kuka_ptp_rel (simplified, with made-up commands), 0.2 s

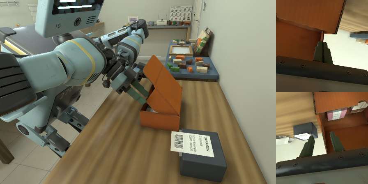R joints 152 34 -101 129 64 -84 96, 520 -109 141, 73 0 -69, -3 100 -3, 44. L joints 145 27 -113 135 27 -96 118, 536 101 115, 94 2 -33, -3 100 -3, 2. Torso joints 285. Base. Camera 642 -556 438, -26 82 -51, 96 28 -5

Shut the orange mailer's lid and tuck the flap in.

R: PTP_REL {A1 3.03, A2 5.78, A3 2.83, A4 -1.72, A5 8.88, A6 1.86, A7 -22.57}
L: PTP_REL {A1 0.04, A2 0.06, A3 0.02, A4 -0.01, A5 0.03, A6 0.06, A7 -0.04}
L: GRIP(1.5)
